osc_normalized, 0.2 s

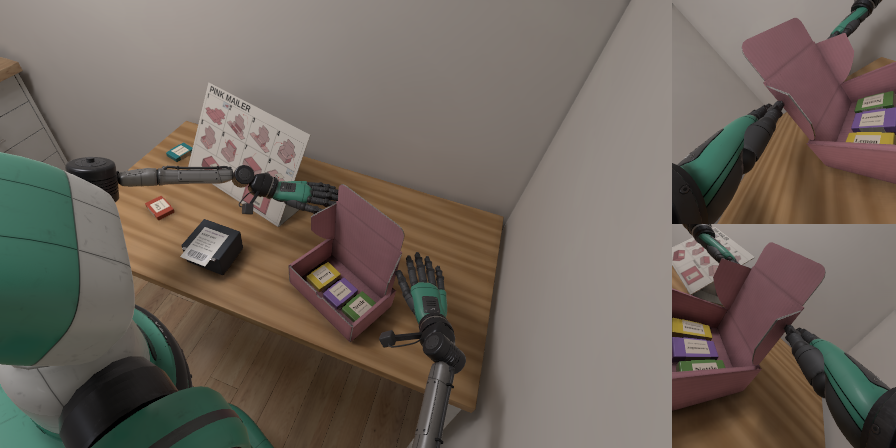R 584 -174 122, 32 34 -88, 64 61 47, 29, tips 54 104 74, 27 143 97, 5 154 102, -18 145 97, -40 123 85. L 590 177 121, 33 -35 -88, -61 63 -47, 29, tips 55 -104 75, 27 -143 97, 4 -153 102, -18 -145 97, -40 -122 86. Base. Camera 73 -373 937, 50 45 -74, 71 -70 6

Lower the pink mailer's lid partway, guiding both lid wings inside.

[-0.003, 0.091, 0.002, 0.000, 0.000, 0.000, 0.38, -0.008, 0.006, 0.002, 0.000, 0.000, 0.000, 0.000, 0.000, 0.000, 0.000, 0.000, 0.000, 0.000, 0.000, 0.000, -0.002, -0.096, -0.001, 0.000, 0.000, 0.000, 0.39, 0.000, 0.000, 0.000, 0.000, 0.000, 0.000, 0.000, 0.000, 0.000, 0.000, 0.000, 0.000, 0.000, 0.000, 0.000, 0.000, 0.000, 0.000]
